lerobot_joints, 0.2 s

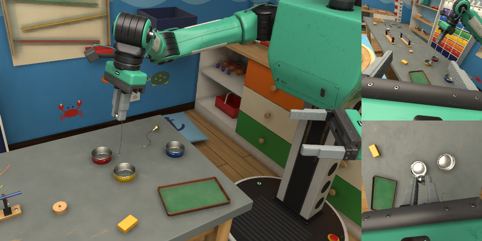R joints 76 20 -54 75 -120 104 39, 742 -131 966, 22 4 -97, 8 -100 -2, 15. L joints 11 37 9 135 -108 54 -6, 530 238 1046, 73 -68 -7, -67 -73 7, 110. Torso joints 540. Camera 1083 517 1386, -55 -66 -51, -79 61 7
{"right_j1.pos": 76.3, "right_j2.pos": 19.9, "right_j3.pos": -54.5, "right_j4.pos": 75.1, "right_j5.pos": -120.0, "right_j6.pos": 104.3, "right_j7.pos": 38.7, "right_grip.pos": 13, "left_j1.pos": 10.8, "left_j2.pos": 37.3, "left_j3.pos": 9.0, "left_j4.pos": 135.0, "left_j5.pos": -107.7, "left_j6.pos": 53.5, "left_j7.pos": -5.8, "left_grip.pos": 100, "t1.pos": 539.7}

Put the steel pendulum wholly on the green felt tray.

{"right_j1.pos": 76.5, "right_j2.pos": 19.3, "right_j3.pos": -57.8, "right_j4.pos": 80.8, "right_j5.pos": -117.5, "right_j6.pos": 102.1, "right_j7.pos": 40.9, "right_grip.pos": 10, "left_j1.pos": 10.9, "left_j2.pos": 37.3, "left_j3.pos": 9.0, "left_j4.pos": 135.0, "left_j5.pos": -107.7, "left_j6.pos": 53.5, "left_j7.pos": -5.7, "left_grip.pos": 100, "t1.pos": 539.3}
